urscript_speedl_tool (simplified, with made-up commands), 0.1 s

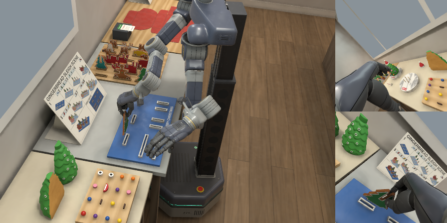R -127 1144 1273, 0 100 4, -99 -1 14, 0, tips 16 37 124, 16 55 126, 6 43 68, -10 41 60, -21 40 55. L 31 960 881, -39 88 -28, 72 48 51, 96, tips 15 12 123, 21 -106 124, 4 -106 125, -13 -107 122, -28 -104 102. Base. Camera 2128, 4 66 75, 100 -6 0

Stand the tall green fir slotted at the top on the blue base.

right: speedl(in_tool([0.015, -0.003, 0.127, 0.00, 0.04, 0.25]), a=5)
right: rq_move(255)
right: set_thumb([0.000, 0.000, 0.000])
right: set_index([0.000, 0.000, 0.000])
right: set_middle([0.000, 0.000, 0.000])
right: set_ring([0.000, 0.000, 0.000])
right: set_little([0.000, 0.000, 0.000])
left: speedl(in_tool([0.000, 0.000, 0.000, 0.00, 0.00, 0.00]), a=5)
left: rq_move(0)
left: set_thumb([0.000, 0.000, 0.000])
left: set_index([0.000, 0.000, 0.000])
left: set_middle([0.000, 0.000, 0.000])
left: set_ring([0.000, 0.000, 0.000])
left: set_little([0.000, 0.000, 0.000])
set_base([0.000, 0.000, 0.00])
